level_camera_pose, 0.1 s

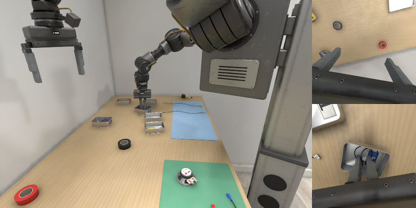R -96 406 982, -1 100 0, -100 -1 -1, 13. L -273 79 456, 0 100 0, -58 0 -82, 110. Base. Camera 433, -1 36 93, 100 3 0
R476602496499600500400499499013 L432520364500600500442500418110 B500500500

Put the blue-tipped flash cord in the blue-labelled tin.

R476602496500600499403500523013
